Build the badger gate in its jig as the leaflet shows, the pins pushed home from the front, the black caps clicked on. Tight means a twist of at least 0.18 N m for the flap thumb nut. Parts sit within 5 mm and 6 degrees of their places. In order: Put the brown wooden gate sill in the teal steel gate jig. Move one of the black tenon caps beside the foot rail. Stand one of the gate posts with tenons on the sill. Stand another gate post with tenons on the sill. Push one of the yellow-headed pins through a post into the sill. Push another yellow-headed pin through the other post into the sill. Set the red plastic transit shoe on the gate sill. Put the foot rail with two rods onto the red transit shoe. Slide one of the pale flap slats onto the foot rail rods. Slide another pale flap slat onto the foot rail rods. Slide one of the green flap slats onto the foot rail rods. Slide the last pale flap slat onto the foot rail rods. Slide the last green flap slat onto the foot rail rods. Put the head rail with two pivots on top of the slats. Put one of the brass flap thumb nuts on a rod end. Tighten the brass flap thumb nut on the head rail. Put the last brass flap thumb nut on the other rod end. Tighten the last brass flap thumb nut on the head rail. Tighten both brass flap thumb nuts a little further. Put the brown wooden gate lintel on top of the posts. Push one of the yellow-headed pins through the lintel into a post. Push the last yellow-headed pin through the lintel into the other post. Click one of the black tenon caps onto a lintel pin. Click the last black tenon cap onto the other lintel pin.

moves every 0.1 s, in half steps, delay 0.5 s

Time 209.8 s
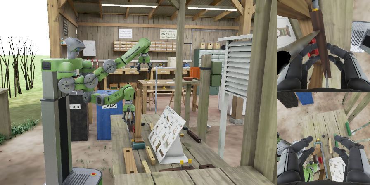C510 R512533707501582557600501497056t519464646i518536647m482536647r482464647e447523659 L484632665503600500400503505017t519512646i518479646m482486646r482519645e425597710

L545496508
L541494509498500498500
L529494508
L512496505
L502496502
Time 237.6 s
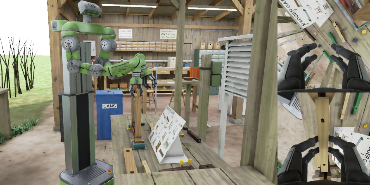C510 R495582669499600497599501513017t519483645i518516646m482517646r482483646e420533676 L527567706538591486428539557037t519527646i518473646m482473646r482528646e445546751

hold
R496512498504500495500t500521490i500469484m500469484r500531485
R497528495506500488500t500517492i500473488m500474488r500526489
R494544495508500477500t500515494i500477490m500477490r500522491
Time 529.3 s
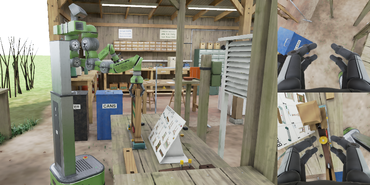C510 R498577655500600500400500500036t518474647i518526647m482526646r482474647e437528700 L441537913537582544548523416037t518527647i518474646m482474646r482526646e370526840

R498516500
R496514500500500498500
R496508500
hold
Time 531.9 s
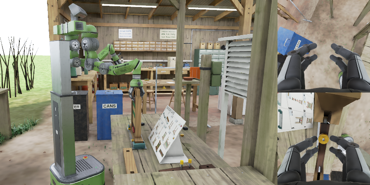C510 R497583658500600500404500471033t518476647i518525647m482524646r482476647e435530703 L441537913537582544548523416037t518527647i518474646m482474646r482526646e370526840

Ri500500499m500495500r500505500
Rm500495500r500505500
Rm500495500r500505500
Rm500495500r500505500
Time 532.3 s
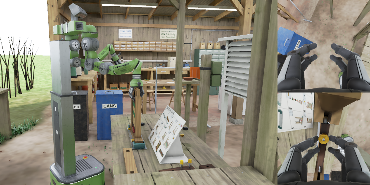C510 R497583658500600500404500471025t518480647i518521647m482519646r482481647e435530703 L441537913537582544548523416037t518527647i518474646m482474646r482526646e370526840

Rm500495500r500505500
Rm500495500r500505500
Rt500502499m500499499r500501499
Rt500515494i500480492m500482490r500518490
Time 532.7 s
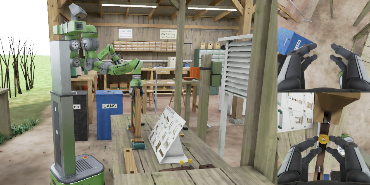C510 R497583658500600500404500471026t518479647i518521647m482513647r482487647e435530703 L441537913537582544548523416037t518527647i518474646m482474646r482526646e370526840

Rt500527487i500463481m500467477r500534477
Rt500534481i500454470m500459466r500542466
hold
hold
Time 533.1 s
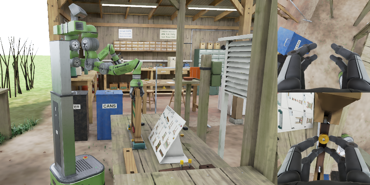C510 R497583658500600500404500471026t518480647i518521647m482507647r482493647e435530703 L441537913537582544548523416037t518527647i518474646m482474646r482526646e370526840

hold
hold
hold
R496494498
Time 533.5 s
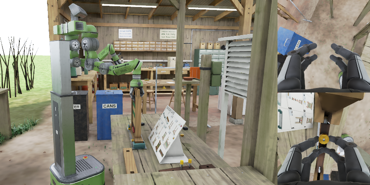C510 R497583658500600500404500471020t518483646i518519646m482505645r482496645e435530703 L442537913537582544548523416037t518527647i518474646m482474646r482526646e370526840

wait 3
R498494500498508500500
R500494500498516500500
R502494502500524498500
R502494502500530498500
R502494502500534500500
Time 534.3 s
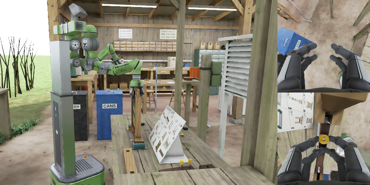C510 R497583658500600501404500471020t518483646i518519646m482505645r482496645e435530703 L442537913537582544548523416037t518527647i518474646m482474646r482526646e370526840

R502494502500534500500
R501498506500528500500
R497502512500520500500t499522486i500472480m500458466r500541466
R497500514500512500500i500473481
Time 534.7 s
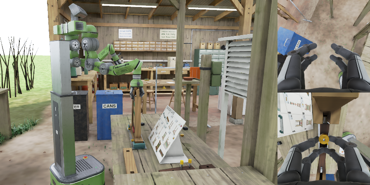C510 R497583658500600500401500484020t517483646i518519646m482505645r482496645e435531703 L442537913537582544548523416037t518527647i518474646m482474646r482526646e370526840

Rt499492505i500511507m500501502r500499502
Rt499495505i500508507m500499502r500500502
Ri500506506m500502501
Rt500497501i500503504
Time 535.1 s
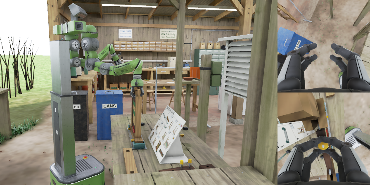C510 R498583656500600500400500506000t519493642i518502639m482505645r482496645e436531702 L442537912537582544548524416037t518527647i518474646m482474646r482526646e370526840

Ri500501503
R495506511t500502500i500501502m500497499r500503499
R495506507t500517493i500486492m500478489r500523487
R492506503t500528485i500471479m500463475r500538473
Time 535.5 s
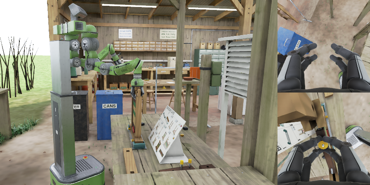C510 R499582656500600499400500510000t518488646i518504643m482507647r482494647e437531702 L441537913537582544548524416037t518527647i518474646m482474646r482526646e370526840

R494504497t500532478i500463468m500457464r500545461
R493504495i500465470r500544462
R493502495t499530480i500464470r500544462
Rm500459466r500543463
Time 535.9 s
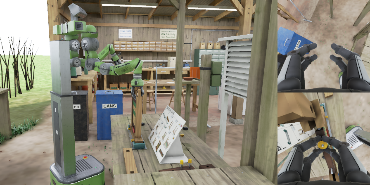C510 R499582656500600499400500510000t519487647i518502644m482507646r482494647e437531702 L441537913537582544548524416037t518527647i518474646m482474646r482526646e370526840

Rt499501502i500504504m500500502r500499501
hold
Rt499503501m500503501
Rt499504498i500499500m500496498r500505498
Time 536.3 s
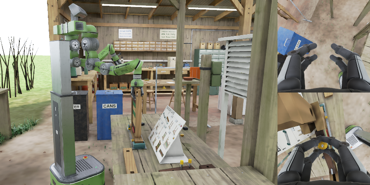C510 R498583655500600499400500510000t519492645i518500642m482504645r482497646e437531701 L441537913537582544548523416037t518527647i518474646m482474646r482526646e370526840

Rt499511495i500490495m500485493r500514493
Rt499504497i500498498m500493496r500506496
Rt499492499i500512501m500509500r500489500
Rt499484499i500522501m500520500r500478500
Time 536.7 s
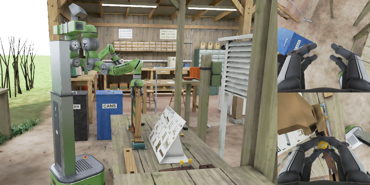C510 R498583654500600499400500510000t519490648i518503645m482505647r482496647e437531701 L441537913537582544548523416037t518527647i518474646m482474646r482526646e370526840

Rt500484500i500525502m500521501r500476501
Ri500521501r500480500
Rt500497500i500508501m500506500r500493500
Ri500501500r500499500
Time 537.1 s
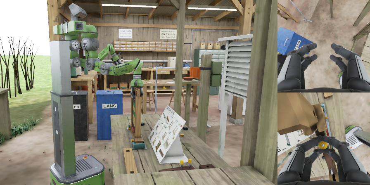C510 R498583654500600499400500509000t519490647i518503645m482505646r482497646e437531701 L442537913537582544548524416037t518527647i518474646m482474646r482526646e370526840

Ri500498500r500502500
Ri500498500
hold
hold
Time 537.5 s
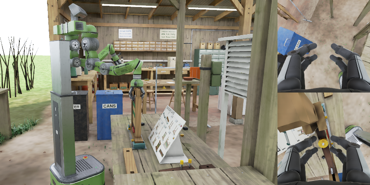C510 R498583655500600500400500509038t519474646i518528646m482526647r482473646e437531701 L441537913537582544548523416037t518527647i518474646m482474646r482526646e370526840

R498490500
R498484500
R496478500
R496476500
R496476500
